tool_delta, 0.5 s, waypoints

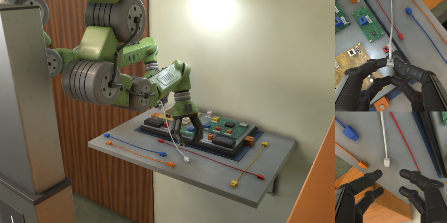R 76 539 1028, 15 92 -36, 93 0 37, 30, tips 19 -23 147, 18 23 147, -18 23 147, -18 -23 147. L -44 499 1295, 17 90 -41, -93 0 -37, 6, tips 18 9 145, 18 -13 145, -18 -4 145, -18 4 145. Base. Camera 618, 0 38 93, 100 0 0

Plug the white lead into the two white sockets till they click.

R503488503501497501501t500499500i500501500m500500500r500500500 L501500500500500500494t500461470i500554447m500549448r500451448 B500500500
